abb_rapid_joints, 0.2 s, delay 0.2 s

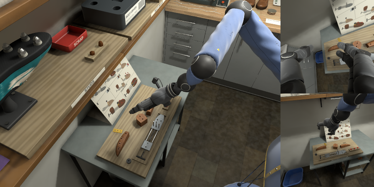R joints 123 22 -96 111 -71 -14 -65, 817 91 343, 68 23 -69, -21 -85 -48, 73, tips 0 -55 177, 15 41 178, -15 41 178. Torso joints 551. Base. Camera 536 659 1150, 29 -60 -74, -91 -41 -3
MoveAbsJ [122.6,22.0,-96.1,111.0,-70.7,-13.9,-65.3], vmax, fine, tool0;
g_MoveTo 73.2;
Set_thumb [0.0,-54.7,177.0];
Set_index [15.2,41.0,178.4];
Set_middle [-15.2,41.0,178.4];
Set_torso [551.4];
Set_base [0.0,0.0,0.0];

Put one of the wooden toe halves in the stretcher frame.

MoveAbsJ [121.3,16.1,-100.3,101.4,-71.3,-4.6,-52.4], vmax, fine, tool0;
g_MoveTo 50.7;
Set_thumb [0.0,-36.8,177.0];
Set_index [15.2,34.8,178.4];
Set_middle [-15.2,34.8,178.4];
